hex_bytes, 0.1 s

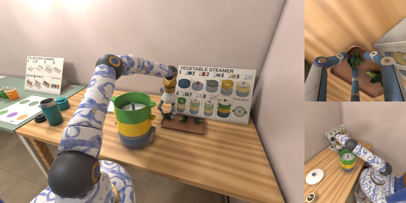R 81 505 712, -1 100 -1, 100 1 -7, 48, tips 0 -31 147, 28 16 147, -28 16 147. Base. Camera 540, -2 51 86, 100 3 0

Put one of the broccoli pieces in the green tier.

8007FF807800800800D0A80082E8017DB7E78018257E6801800800800
